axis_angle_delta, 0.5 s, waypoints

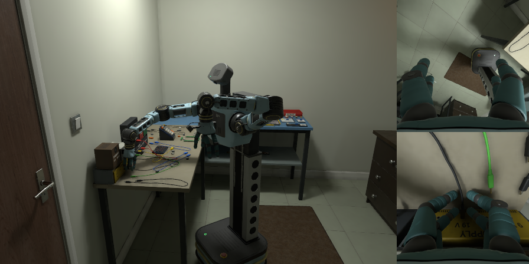R 605 -255 838, 5 -4 -100, 56 83 0, 14, tips 19 -16 131, 19 14 131, -19 15 131, -19 -15 131. L 409 369 1136, 0 0 -100, -1 -100 0, 112, tips 19 66 131, 19 -66 131, -19 -66 131, -19 66 131. Base. Camera 976 1369 1600, -44 -84 -31, -88 47 -1

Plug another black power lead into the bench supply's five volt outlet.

right position: -1.2 2.9 2.1; rotation: 0.19 0.19 0.96 3.5; gripper: 1.9; thumb: 0.0 -0.1 0.0; index: 0.0 0.4 0.1; middle: 0.0 0.2 0.0; ring: 0.0 -0.3 0.0
left position: 0.1 -0.1 0.0; rotation: 0.04 0.96 0.27 0.1
base: 0.0 0.0 0.0
